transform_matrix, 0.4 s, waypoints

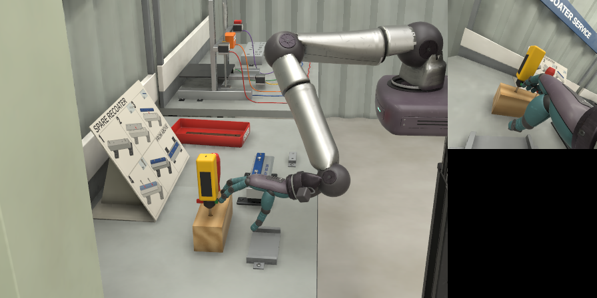R 490 317 88, 61 5 -79, 77 -28 57, 86, tips 15 -4 124, 21 97 125, 4 97 125, -12 98 121, -27 96 107. Base. Camera 330 1484 752, 15 -91 -39, -99 -15 -3
matrix: 0.191 0.772 0.606 0.490 0.959 -0.279 0.054 0.317 0.211 0.571 -0.794 0.088; gripper: 0.086; thumb: 0.015 -0.004 0.124; index: 0.021 0.097 0.125; middle: 0.004 0.097 0.125; ring: -0.012 0.098 0.121; little: -0.027 0.096 0.107
base: 0.000 0.000 0.000

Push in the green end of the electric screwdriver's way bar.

matrix: 0.190 0.773 0.605 0.484 0.959 -0.279 0.055 0.316 0.211 0.570 -0.794 0.093; ring: -0.012 0.098 0.122; little: -0.028 0.098 0.106
